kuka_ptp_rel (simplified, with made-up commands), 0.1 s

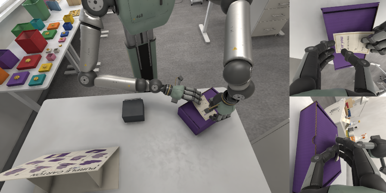R joints 27 35 -73 107 8 -14 53, 525 79 918, 60 76 -24, 34 2 94, 0, tips 0 -6 144, 23 4 145, 0 7 147, -23 5 146. L joints 96 1 -125 49 -74 34 135, 624 98 928, -17 1 -98, -98 5 17, 16, tips 0 18 145, 23 -16 147, 0 -16 146, -23 -16 146. Torso joints 786. Base. Camera 836 -272 1566, -57 13 -81, 38 92 -11

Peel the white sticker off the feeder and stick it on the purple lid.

L: PTP_REL {A1 -0.35, A2 1.09, A3 1.26, A4 2.60, A5 0.30, A6 -1.94, A7 1.56}
L: GRIP(16.2)
